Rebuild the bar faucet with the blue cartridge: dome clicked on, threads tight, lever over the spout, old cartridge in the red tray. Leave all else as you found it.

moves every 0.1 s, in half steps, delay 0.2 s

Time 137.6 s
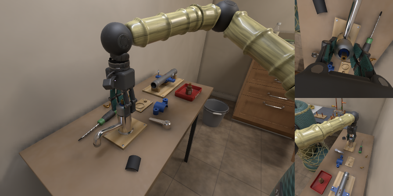C531 R478574357500600500419500558050e578503422

hold
R499504498
R500508500
R500514500
R500518500
R500524500
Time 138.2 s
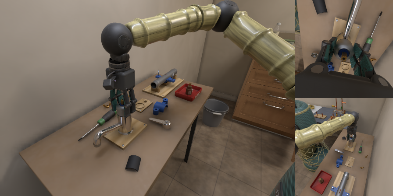C531 R478574357500600500419500558050e578503422

R500528500
R500528500
hold
hold
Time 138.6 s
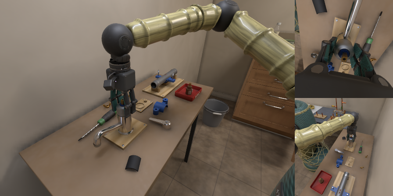C531 R478574357499600500419499558050e578503422

hold
R500518500
R500510500
R500502500e496508501
R499496498
hold
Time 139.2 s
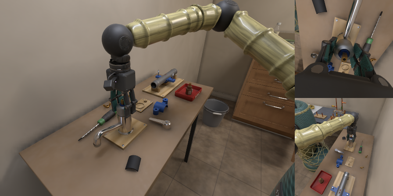C531 R478574357499600500419499558050e578503422

R499494498
hold
hold
R500500500500500500500
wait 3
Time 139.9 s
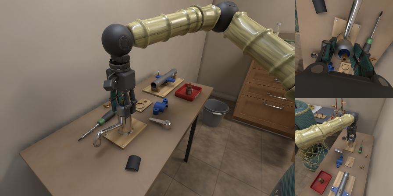C531 R478574357499600500419499558050e578503422

R500500500500500500513
hold
hold
hold
R500492497
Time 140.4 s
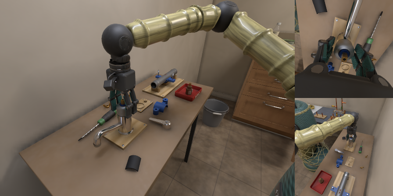C531 R478574357499600500419499558063e578503422

R499474498
R500452500e505484494
R502428499499500498500e510474490
R520424503499516498500e527464493
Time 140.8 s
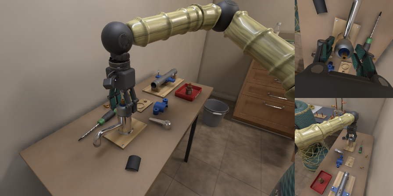C531 R478570357499600500419499558063e579501421

R559444510500556500500e562458505
R596472517500588500500e594460514
R610496522500598500500e608466516
R608518521500600500500e606476518
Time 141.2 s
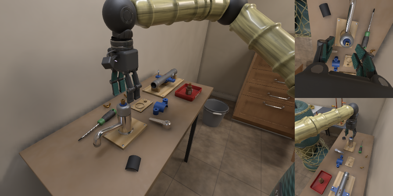C531 R486557359500600500438500578063e592493422

R602542518500600500500e595486516
R588564516499600498500e578494513
R566584514497598500500e552500507
R546592509500584500500e526506509
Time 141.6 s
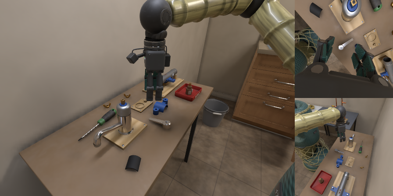C531 R509563363499600500509500600063e613489425

R527586503500548500500e501514509
R513574501499518498500e490520510
R504552502e487516507
R500530500e491508504
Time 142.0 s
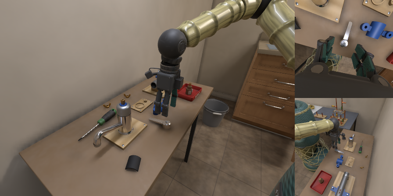C531 R518584365500600500557500582063e615492427

R500510497e495504503
hold
R500500500
R500500500
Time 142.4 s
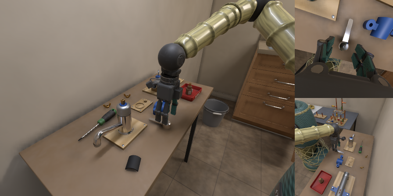C531 R519588365500600500557500582063e614493428

hold
hold
hold
R501516502490498493481
R504530502480498485500
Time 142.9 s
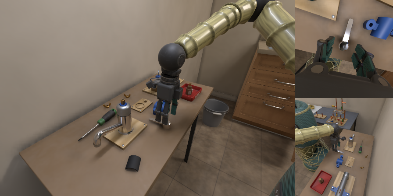C531 R519588365500600500557500582063e614493428

R504538502480498485500
R502534499486498490500
R502528496e491526511
R502522496499500498500
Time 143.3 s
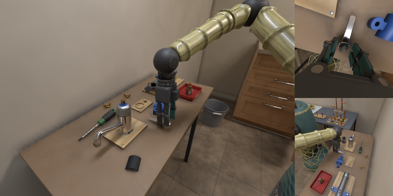C531 R519594365509599487555505583044e611500431

R503512498
hold
hold
hold
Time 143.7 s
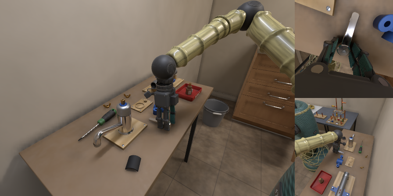C531 R520598365511598486555506583044e611502432

R500500500500500500460
R499500498500500500460
R499500498500500500460
R500500500500500500467
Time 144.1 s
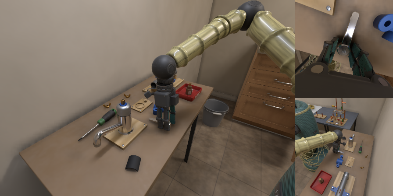C531 R520598365510598486555506583033e611502432

hold
hold
R500496500
R499480498
R499458498
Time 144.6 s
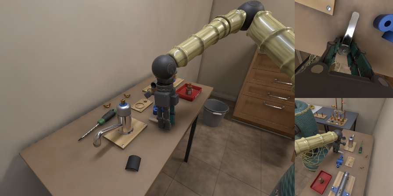C531 R520598365511598486555506583032e611502432

R496428498e517476490
R492404499500494500500e517470486
R483392497504464502500e500468483
R471390494506430505500e478468479
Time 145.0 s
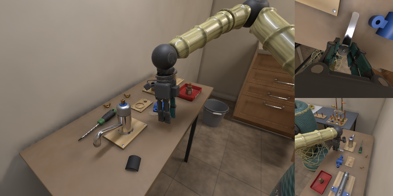C531 R519583365510598486554507584032e614497430

R453396489506414505500e459472477
R437406488506410508500e445478475
R418426485504410509500e429490477
R402448479503410510500e415502477
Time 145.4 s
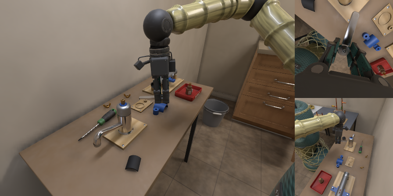C531 R509560363510599496497504600032e607491425

R389476479500412510500e406516479
R389494479500414510500e408526482
R410512484499428508500e426532489
R436524487497446507500e449532497
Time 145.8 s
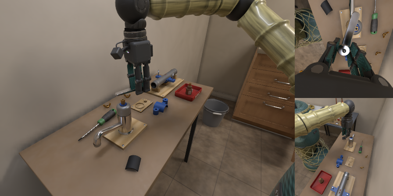C531 R487553359504600501435502576032e587494421

R465526493499470506500e472526503
R487524499e491516504
R499512498498500501500e500506503
hold
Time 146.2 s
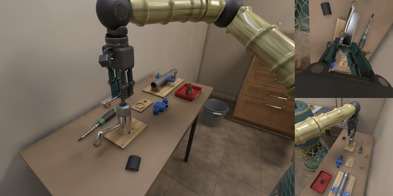C531 R478558357500600501418500557032e580499420

R500500500
hold
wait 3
R500502500501498502500
R502504499503498500500
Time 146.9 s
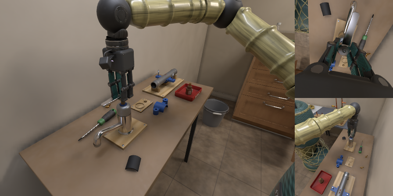C531 R478558357500600500418500558032e580499420

R500506497
R499506498
R500508500
R500506500
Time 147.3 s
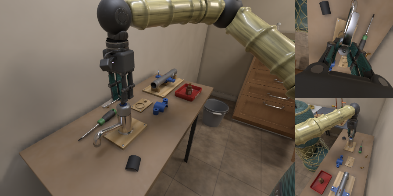C531 R478560357500600501418499557032e579499420

R500504500
R500504500
hold
hold
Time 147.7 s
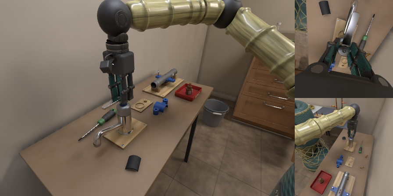C531 R478561357500600501418499557032e579499420

hold
R502500499
R502502499500498503500
R504502499501498504500
R504502499500500503500
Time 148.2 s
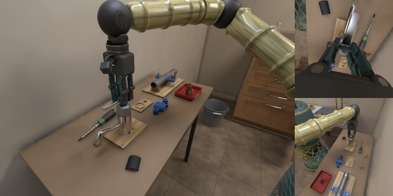C531 R478561357499600501418499557032e580500421

R504504499
R504506499500500500500
R503506500
R502506499500500497500
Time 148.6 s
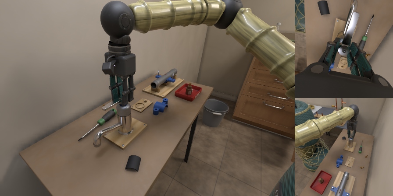C531 R478562357497600501418497557032e581500421

R500508500501500494500
R500510500
R499506498500500497500
hold
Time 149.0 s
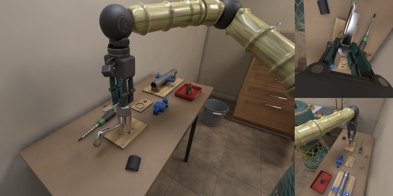C531 R478564357499600501418499557032e580500421

R500502500
hold
hold
R500500500
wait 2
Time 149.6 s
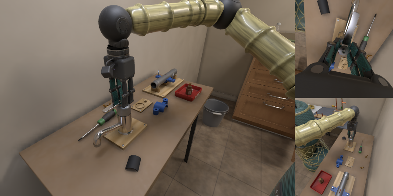C531 R478564357500600501418499557032e579500421

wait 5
R500500500500500500511
hold
hold
hold
R499496498
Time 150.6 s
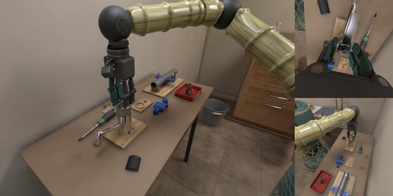C531 R478564357500600501418499557044e579500421

R499484498
R499474496
R495478489
R490488485497500500500
R492496489
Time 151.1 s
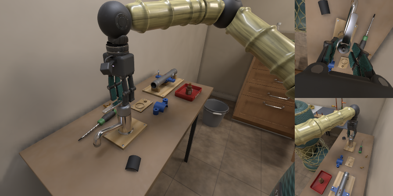C531 R478560357500600501418499557044e579498419

R498498497
hold
hold
hold
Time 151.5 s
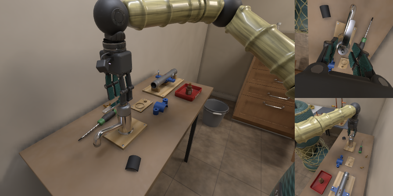C531 R476559355500600500418500557044e578498419

R500500500500500500460
R500500500500500500460
R500500500500500500460
R500500500500500500477
hold
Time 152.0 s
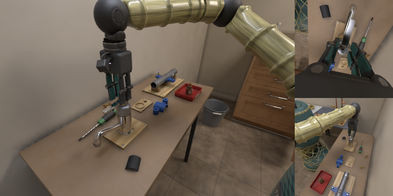C531 R476559355500600500418500557011e578498419

hold
R500500500500510500500
R497500502500550500500e501486492
R493500505500590500500e504474485
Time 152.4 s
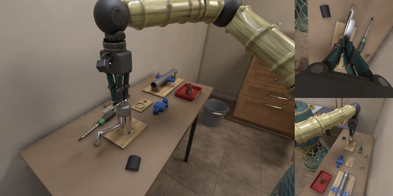C531 R476559355500600500419500559009e578497419

R493500507501608502500e508462480
R496500508501610502500e509458479
R497500510501610502500e511458477
R500500510501608502500e514456475
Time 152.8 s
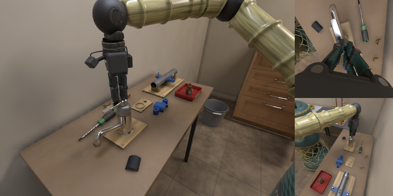C531 R475559357500600500482500598009e579490415

R503500510501610502500e515456472
R504502509500610500500e515454470
R506502508500608500500e514452468
R507502507501608502500e514450465
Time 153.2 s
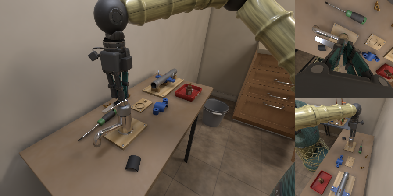C531 R476559359500600499561500579009e583481409

R509502506501610502500e515448460
R510502503500610500500e513448453
R508502501502610499500e510446449
R509502499502610499500
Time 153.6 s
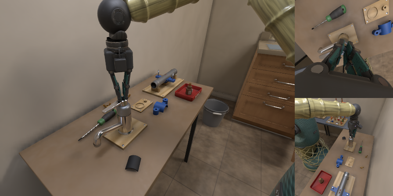C531 R478559359500600499600500497009e586469401

R509502499502610499500e508444435
R509502496503608500500e507448434
R507502495501602502500e503450429
R505502494500594500500e498448418
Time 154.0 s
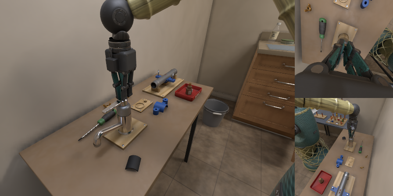C531 R479559359500600500572500431009e588458387

R504500495502564499500e496462432
R502500499
hold
R501500502500500500500
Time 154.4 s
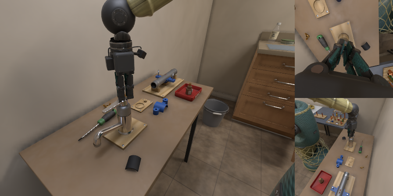C531 R480560357500600500533500406009e588450375

hold
R500500500
hold
hold
hold
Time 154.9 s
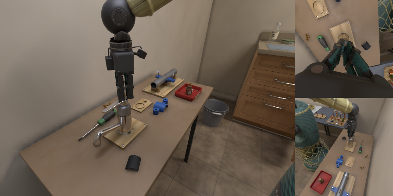C531 R480560357500600500532500405009e588450375

R500500500500500500500
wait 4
R500500500500498500510
hold
hold
hold
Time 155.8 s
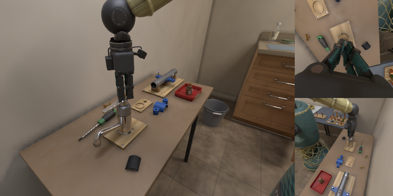C531 R480560358500600500533500405014e588450375

R498500501502478499500
R498500504502436499500e501528549
R495500506499404498500
R493500510499392498500e498554580
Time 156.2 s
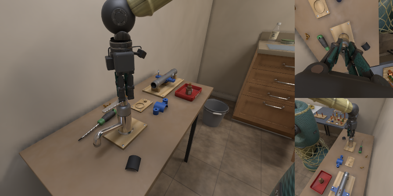C531 R480559358500600501545501411020e588453380

R492500506500390500500e496558577
R491500501500390500500e492558567
R490500500500390497500e487556558
R489500498500388497500e486556552
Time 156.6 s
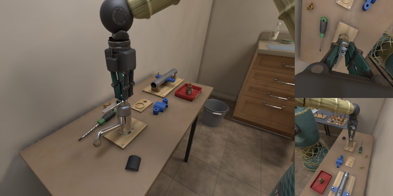C531 R478559359500600500596500472020e587465396

R488502497500388500500e485554548
R491500494500388500500e486552542
R493500493502388499500e484550536
R494502492500390497500e484548533
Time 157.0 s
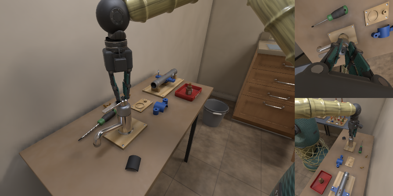C531 R476559359500600500584500554020e584477406

R496502491499390498500e485546530
R499500488500388500500e487544527
R499500488500390500500e487544524
R502500489502392499500e486542522
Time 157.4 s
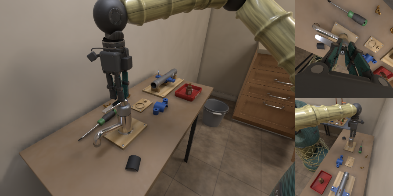C531 R475559358500600500515500599020e581487413

R505500489502392499500e488540521
R506500491500394500500e492538520
R507502493499394498500e492540520
R508500494500394497500e494538519
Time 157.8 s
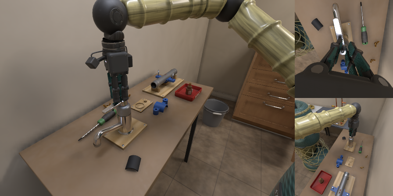C531 R476559355500600500437500578020e578496418

R509500496502394499500e496536518
R510500497500394500500e497534517
R510500500500394500500e497536517
R510500503502394499500e497538517
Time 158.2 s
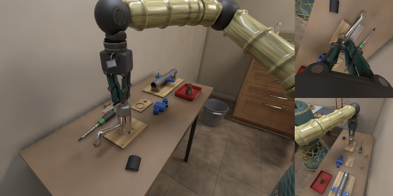C531 R478559354500600500400500508020e577504422

R508500504502394499500e496536515
R506500505502396499500e498534514
R506500505500398497500e497532512
R505500504499426498500e499524508
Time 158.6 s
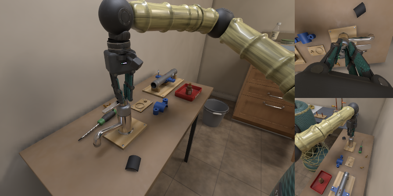C531 R480559355499600500425500434020e577512425

R501500502500468500500
R500500500500492500500
hold
R500500500500500500480
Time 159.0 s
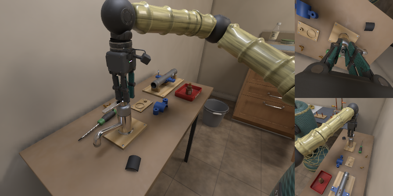C531 R481559356500600500460500408020e577515426

hold
hold
hold
hold
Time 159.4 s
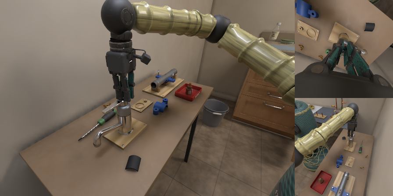C531 R480559356500600500461500408010e577515427

R499500498500528500500
R497500495500570500500e499478491
R495500493500596500500
R493500493500604500500e500466486
